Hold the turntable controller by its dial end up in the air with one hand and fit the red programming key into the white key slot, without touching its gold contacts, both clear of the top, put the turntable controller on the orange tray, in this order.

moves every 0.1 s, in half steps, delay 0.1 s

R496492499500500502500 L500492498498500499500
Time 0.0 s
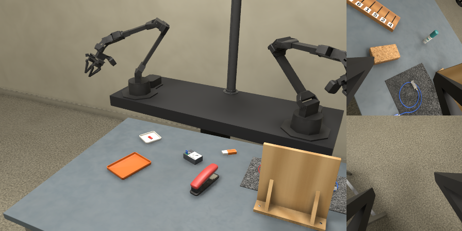C526 R374647683447580472450498587066 L662627509506568427413468463066

R492488492499498504500 L495490495498504499500
R487482480499492506500 L487484491497510497500
R482478459499484506500 L472480486499520494500
R477478438499476506500 L455482482502530491500
R480484416499468504500 L439484476503540489500
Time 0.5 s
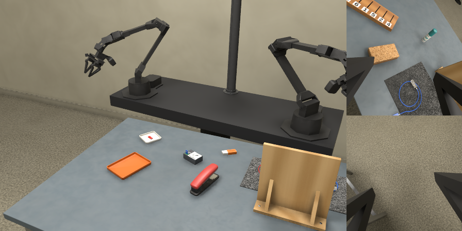C526 R373646680447579469446497584066 L659626509503568426410470468066

R483488403499462504500 L428488474505546488500
R491490393499458502500 L422488474505550486500
R496492388497458503500 L418488476505552486500
R502494382497458503500 L415488479505552486500
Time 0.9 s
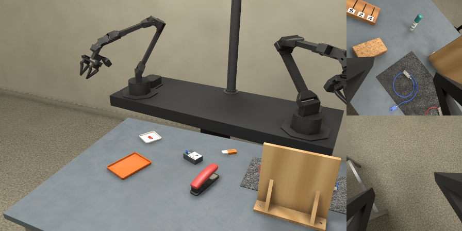C526 R372646666454579460431497572066 L649625505491570430404476489066

R508496379497458503500 L413490482505552486500
R518496376499458502500 L412490484503552487500
R526496377499458502500 L413490488503554487500
R532498377499458502500 L413488490501554487500
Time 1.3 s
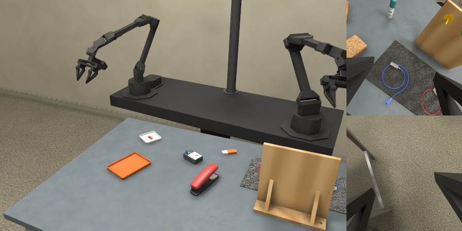C526 R375647649465579450417498556066 L636625503477574436403483515066

R538498376499458502500 L412490492501552487500
R545500378497458503500 L410488495501552487500
R550502381497458503500 L407490498501552487500
R556504384497460503500 L407490500501552487500
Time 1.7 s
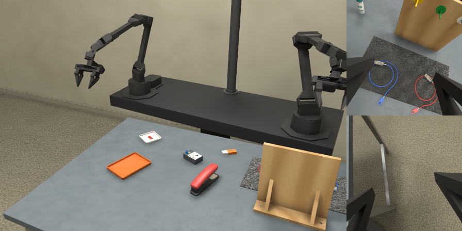C526 R382648632477579444407498536066 L624624503466577446409489541066

R562502388498460500500 L405492500499552488500
R568502391498462500500 L406492502499552488500
R577502393498462500500 L402492505497554488500
R584506397498462500500 L403494507499554488500
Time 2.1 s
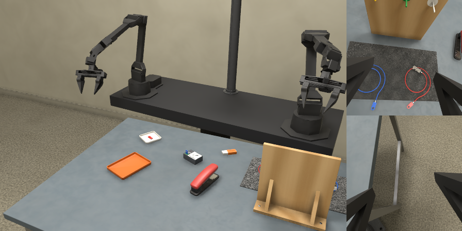C526 R391650616489579440401498516066 L610624503458580457423494564066

R587508401496462501500 L403496507497554488500
R591510406496464501500 L403498509497552488500
R593510410496464501500 L401498509498552490500
R599510415496464501500 L400500512498552490500
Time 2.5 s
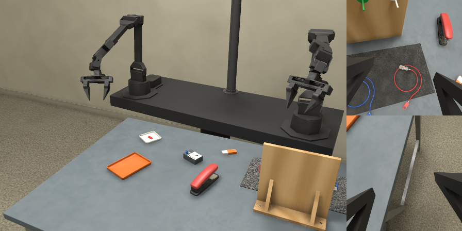C526 R405653602502580439400499496066 L596625505453583469443499582066

R603510422496464501500 L398502512498554490500
R606510427497466503500 L396504513498554490500
R609510433496466501500 L393506516498554490500
R613510438496468501500 L391508516498552490500
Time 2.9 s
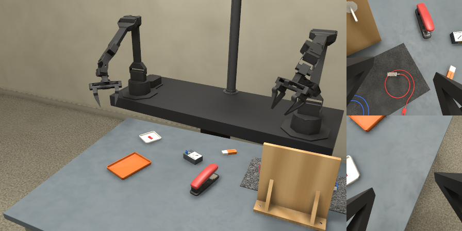C526 R421656592513580441403499477066 L582627506452586482469502595066

R614510444496466501486 L387510519496552491500
R615510450496468501500 L388514521496552493500
R616512453496468501480 L389520525496552493500
R618512459498468500500 L390526529496554493500
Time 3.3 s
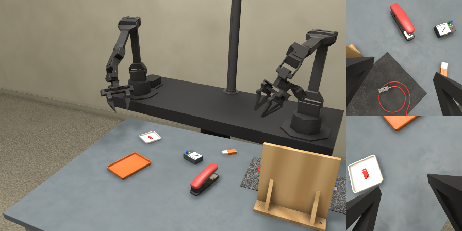C526 R438660585523580444408499461038 L565629509453588495496504600066

R619512465498468500495 L389532533498554492500
R618516470498470500500 L388538537498554492500
R615522472496472501500 L386546540498552492500
R598532472496476501500 L385552544499552494500
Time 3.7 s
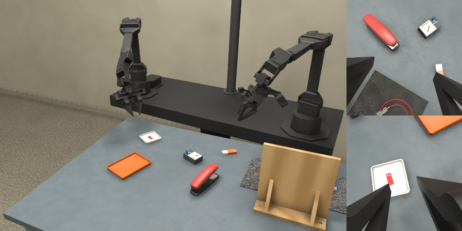C526 R455663581532580450416499446030 L549636514458591507524504597066

R575544472 L384558548497552495500
R551548473496490499500 L387564554497554495500
R530544478 L391570559499554494500
R515528484498498499500 L398576564499552494500
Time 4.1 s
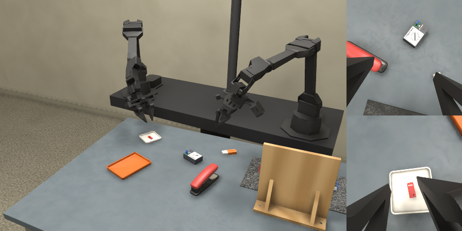C526 R467672578536580453421499438030 L533646521466592517550503587066

L402582565499550494500
R503500489 L414586560500542498500
L426588551498534500500
L445582538499522502500
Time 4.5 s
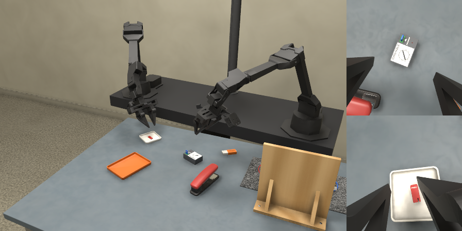C526 R468675578537581453421500438030 L521658529474594524568500573066

L465568525500512502500
L479544515
hold
hold
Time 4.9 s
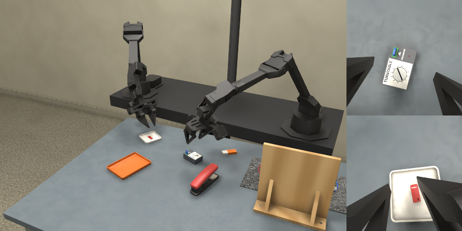C526 R468676578537581454421500438030 L515672534478594527575499566066

hold
R502490489 L496496501
R498500492494502499500 L501506494
R495514495494504499500 L508520482500500500500
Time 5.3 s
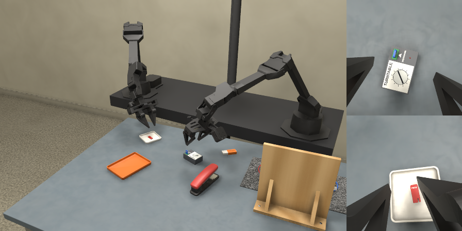C526 R468676578537580453421500438030 L514673534477594527575499566066

R489534497493508498500 L517542469504500499500
R485554499493510498500 L526562461503500497500
R481560498493510498500 L526570461503500497500
R481556498 L522568470503498497500
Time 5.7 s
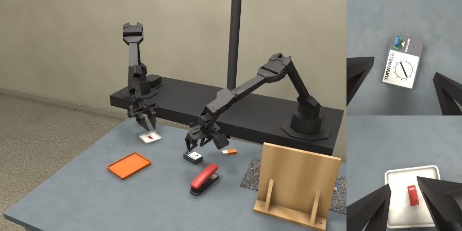C526 R467682577536578449420498440030 L518681530479594528575497566066

R485544499498508499500 L512552481
R491528498 L506536490
R494516499 L501518494500500502500
R496506499
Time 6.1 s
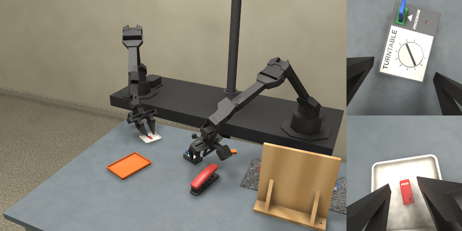C526 R465688577535577447419497442030 L520689528481594529575495566066

hold
hold
R498504499500502498491 L491490498
R498508499500504498500 L487488497499500502460
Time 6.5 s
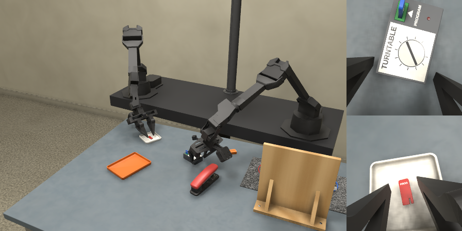C526 R465688577535577447419498442028 L520690528481594530575495566066

R497510497499504496500 L485486497499500502460
R497510497 L485484499499500502460
R497508497 L487484499499500502490
R497504497500504498500 L490484500499500502490
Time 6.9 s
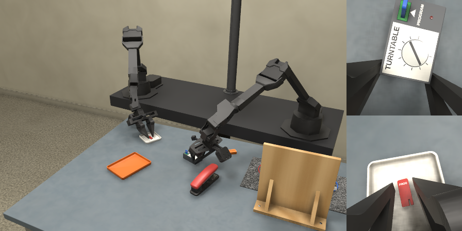C526 R465690577536576446418499443021 L519690527481594530575494566044

R498504499 L491486498499500502490
hold
hold
R498504500500500500479
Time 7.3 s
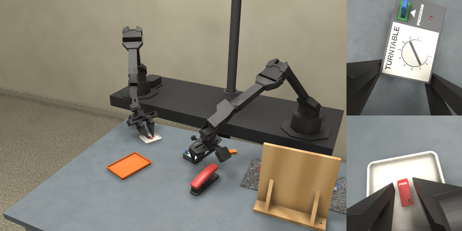C526 R465690577536576446417499444021 L519690527481594530575494566044

hold
hold
hold
R498498500 L491480498497500505500
R501470494496500499500 L486452495496500507500
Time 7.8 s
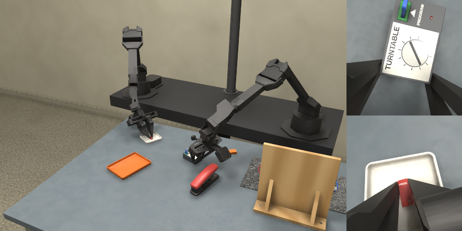C526 R465690576536576446417499444011 L519690527481594530575494566044

R505436485489498498500 L484420494495500512500
R509414479487490499500 L484392494493502514500
R513402476487482499500 L485368495492506516500
R517422475490468500500 L483366496488516519500
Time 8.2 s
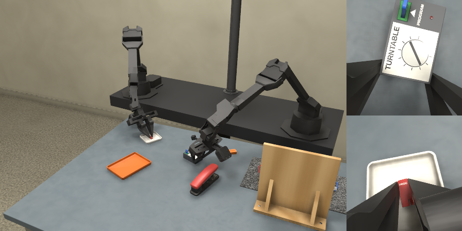C526 R466687577537576447418500443011 L519687528482594530575493565044

R516456480494458501500 L485380499487524522500
R516472480494450501500 L481398505484534527500
R513484485496448499500 L475408506481538531500
R508492490498446500500 L475416508481542531500
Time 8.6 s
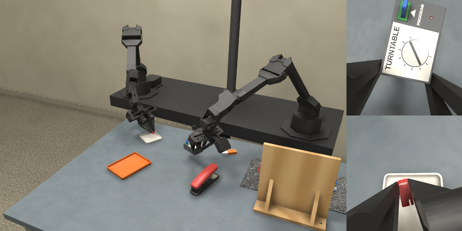C526 R469682575548575455432499426011 L519678528480594529583501555044

R502490493498446500500 L478420510479542532500
R497490497498448500500 L480424511480542529500
R492492500498448500500 L482424511478542530500
R486496503498452500500 L482424512478542530500
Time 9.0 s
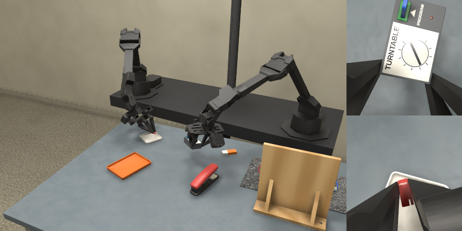C526 R470682575558576470456499410011 L517674530476593527593514534044

R484500504500458500500 L484424512478542530500
R486504501500470500500 L484426512478542530500
R491506498500480500500 L486426512478542530500
R495504495 L487426513478542530500
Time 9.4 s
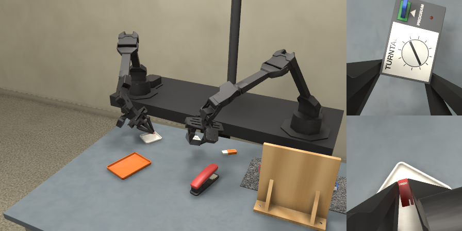C526 R468683577563576484476500403011 L516671531472593524596526510044

R496498493 L489426513480538527500
L488430511481532525500
L489434507484522520500
L491438504490514517500
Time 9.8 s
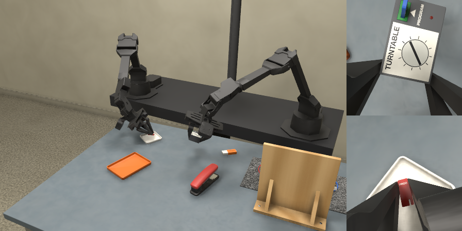C526 R468685577564576487479500402011 L515668533469592523593535488044

hold
hold
hold
R497498495496502499500
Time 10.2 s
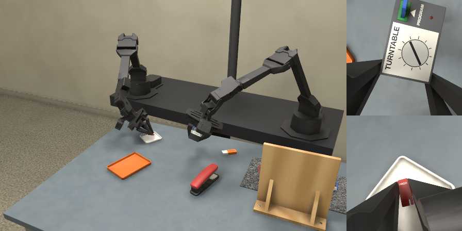C526 R468685577564576487479500402011 L515667533468592523592536484044

R497508497494504499500
R497516497494506499500
R498520499
R498518499
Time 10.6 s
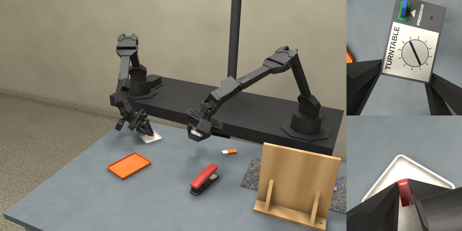C526 R468687577563576484478498402011 L515667533468592523592536484044

R498512499498504500500
hold
R500500498498502500510
R500498498
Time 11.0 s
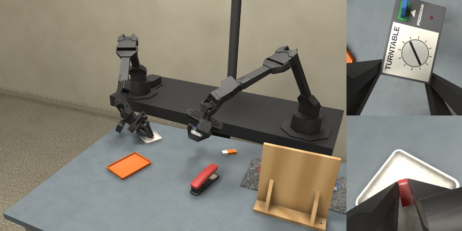C526 R468689577563576483477498403019 L515667533468592523592536484044

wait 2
R499492496
R499470494496502499500
R496446493494500499500
R494422491492500500500
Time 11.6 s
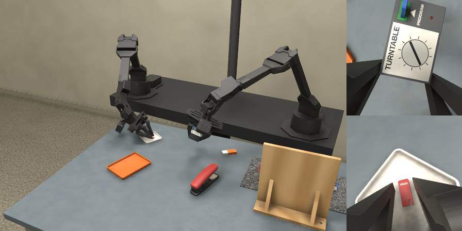C526 R468689577563576484477499403021 L515667533468592523592536484044

R491400488488500501500
R488386484
R486388485
R487400487
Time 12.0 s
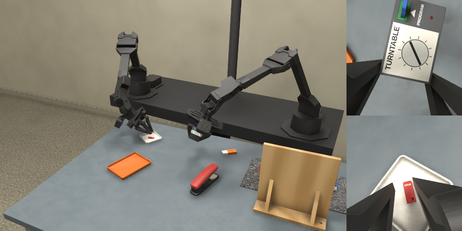C526 R467682578563576484477499403021 L515667533468592523592536484044

R488412486
R492428485
hold
R496446484
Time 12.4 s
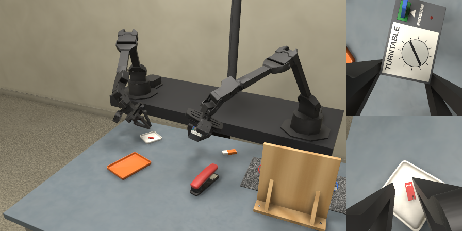C526 R466676578563576484477498403021 L515667533468592523592536484044

hold
R497452486
R502470491490494500500 L492446502493506512500
R507488496491486504500 L493444504491510514500
R512494499489474507500 L493442506486520518500
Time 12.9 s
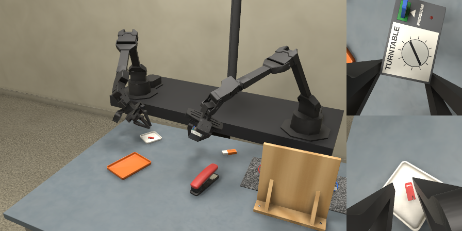C526 R466676578563576484479497402021 L515667533468592523591536482044

R517496502486466512500 L491440506483528523500
R519500504484458512500 L490438509479534526500
R517498504483454514500 L490438511477536526500
R517498504481450515500 L491438513476538526500
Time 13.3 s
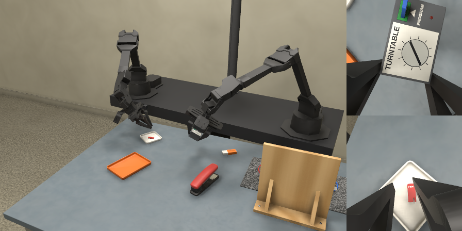C526 R467677579561579490496491401021 L515666534466592521586540467044

R515498505481448515500 L491436513476538526500
R514498507483448514500 L492436510476538526500
R514498507483448514500 L492436508476538526500
R514498507485450514500 L492438510476538526500
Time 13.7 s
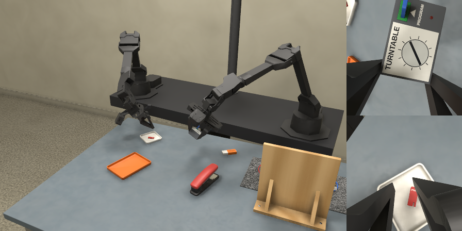C526 R469679581555584500527483405021 L514664536462591519571542443044

R514498505483448514500 L492438510474538527500
R512498505485448514500 L493438512473538525500
R511498503485448514500 L493438512473538525500
R509498504486448512500 L493438512473538525500
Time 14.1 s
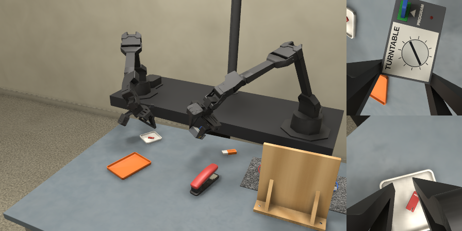C526 R471680583547588508553479417021 L514663537459589517554539425044

R509496502486448512500 L494436510473538525500
R508496500486448512500 L494436510473538525500
R506496501486448512500 L495436512471538524500
R506496499489446513500 L495438512471538524500
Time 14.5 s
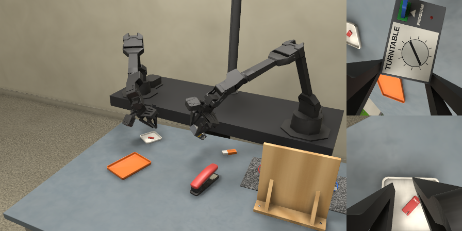C526 R471681584539591515574479436021 L514661539455588515533532411044

R506496499489446513500 L495438514471538524500
R506496499491446513500 L495440512471536524500
R506496499490446511500 L497440511471536524500
R503496497490446511500 L497440511471536524500
